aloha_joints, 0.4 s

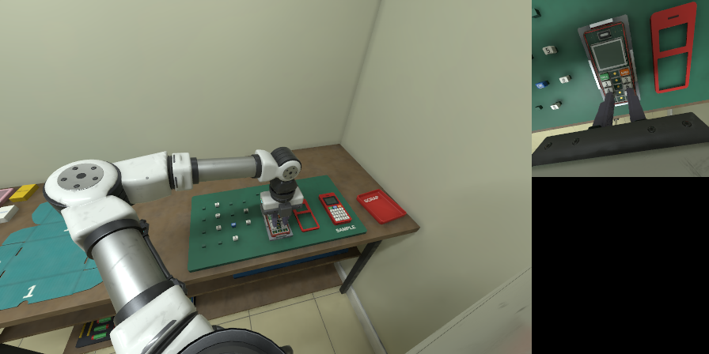R joints -28 104 93 122 79 80 97, 579 -224 55, 0 0 -100, -18 -98 0, 23. Torso joints 568. Base. Camera 247 -34 568, 69 -30 -66, -40 -92 0
[-0.486, 1.818, 1.624, 2.137, 1.385, 1.399, 1.692, 0.21, 0.568, 0.000, 0.000, 0.000]

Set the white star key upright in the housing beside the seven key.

[-0.687, 1.805, 1.615, 2.090, 1.386, 1.421, 1.936, 0.21, 0.568, 0.000, 0.000, 0.000]
